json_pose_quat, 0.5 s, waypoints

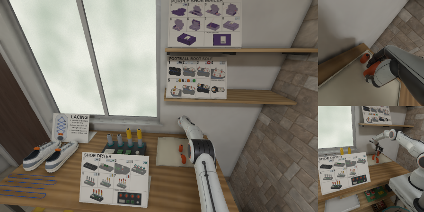R 869 -94 68, 5 1 -100, 31 -95 0, 26, tips 21 42 177, 34 88 178, 9 91 178, -14 57 87, -30 57 78. Base. Camera 35 163 853, 88 7 -46, 8 -100 0
{"arm": {"position": [0.869, -0.094, 0.068], "rotation": [0.002, -0.987, -0.157, -0.024], "gripper": 0.026, "thumb": [0.021, 0.042, 0.177], "index": [0.034, 0.088, 0.178], "middle": [0.009, 0.091, 0.178], "ring": [-0.014, 0.057, 0.087], "little": [-0.030, 0.057, 0.078]}, "base": [0.000, 0.000, 0.000]}

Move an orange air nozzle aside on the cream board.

{"arm": {"position": [0.819, -0.052, 0.152], "rotation": [0.001, -0.995, -0.097, -0.023], "gripper": 0.011, "thumb": [0.023, 0.054, 0.173], "index": [0.033, 0.082, 0.176], "middle": [0.009, 0.084, 0.175], "ring": [-0.015, 0.059, 0.081], "little": [-0.030, 0.059, 0.072]}}
